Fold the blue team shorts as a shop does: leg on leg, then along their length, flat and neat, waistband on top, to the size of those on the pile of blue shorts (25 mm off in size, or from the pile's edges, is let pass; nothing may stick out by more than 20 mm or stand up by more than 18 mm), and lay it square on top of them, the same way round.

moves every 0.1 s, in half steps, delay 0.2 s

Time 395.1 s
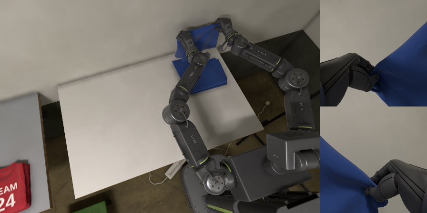C567 R578693456468559574476419554001t514527604i519542606m503540607r489540603l477540592e655688361 L533696436469559575523581446000t517456599i518444607m503450605r490457602l477454592e518686321

R510500518504506502500 L504502526504506502500
R508502517506504503500 L503502524506506503500
R505502517506504503500 L502502523507504502500
R503502516506504503500 L500504521507504502500
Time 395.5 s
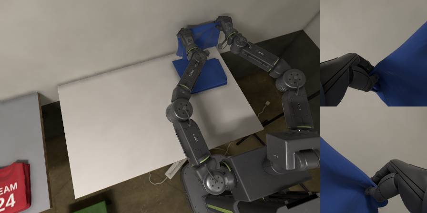C567 R580694460470557576479418553001t514527604i518543606m503540607r489540603l477540592e652690362 L534697441471558576520582446000t517456599i518444607m503450605r490457602l477454592e522688324

R501504513506504503500 L498504518507504502500
R498506513508504503500 L498506515507502502500
R495508512508502503500 L494510514507502502500
R495514512508502503500 L494516514508500503500
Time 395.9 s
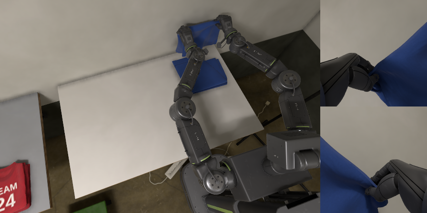C567 R580695464471555579481416551001t514527604i518543606m503540607r489540603l477540592e649693362 L534698446473554579518584449000t517456599i518444607m503450605r490457602l477454592e526691326

R495518510508500503500 L495522512508500503500
R498524507507500502500 L497524508507500502500
R498526504 L498526504507500502500
R500524500504500502500 L499524499
